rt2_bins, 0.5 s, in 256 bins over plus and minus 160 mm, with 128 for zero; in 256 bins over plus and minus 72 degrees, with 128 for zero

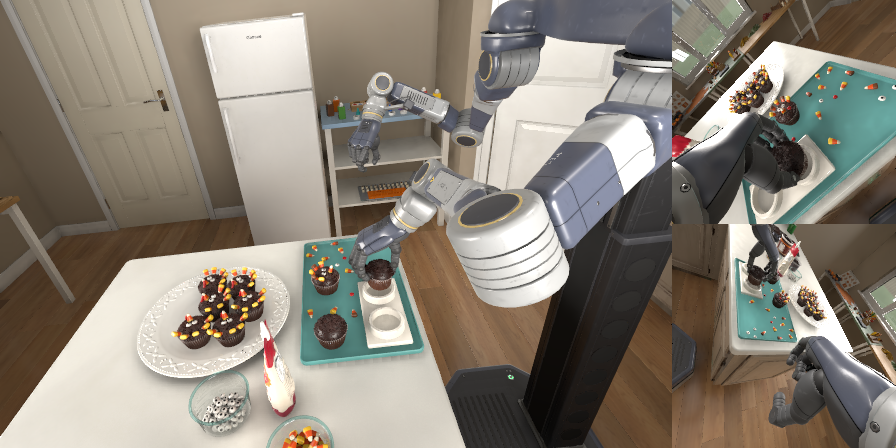R 388 -346 149, 0 0 -100, 58 81 0, 29, tips 16 16 107, 16 76 108, 6 44 74, -10 40 66, -21 39 59. L 423 30 79, 0 -1 -100, -98 18 0, 42, tips 15 -16 125, 21 -72 126, 4 -73 125, -13 -67 122, -28 -68 110. Base. Camera 495 651 575, 1 -86 -52, -99 5 -10

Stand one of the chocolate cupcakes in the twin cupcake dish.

0 128 127 128 128 128 128 182 128 128 128 128 128 128 128 128 128 128 128 128 128 128 128 128 128 124 128 128 128 185 128 128 128 128 128 128 128 128 128 128 128 128 128 128 128 128 128 128
